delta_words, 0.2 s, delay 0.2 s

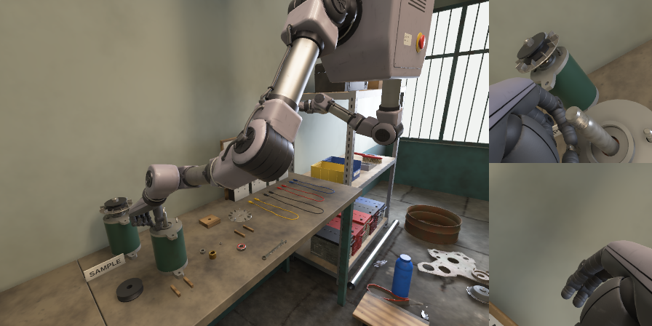R 181 128 1268, -68 65 35, -57 -76 30, 36, tips 15 22 124, 23 73 126, 5 73 125, -11 40 66, -27 38 59. L -313 401 658, 0 100 0, 85 0 -53, 0, tips 15 -35 108, 22 -54 110, 5 -44 71, -11 -40 63, -27 -37 57. Base. Camera 556, -2 29 96, 100 6 0

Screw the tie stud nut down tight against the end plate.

R right 0 tipaway 0 open 1t500500500i500500500r500500499l500500500 L down 1 away 2 cw 38 open 1t501491496i499507496m500500497r500499497l500499497 B500500500
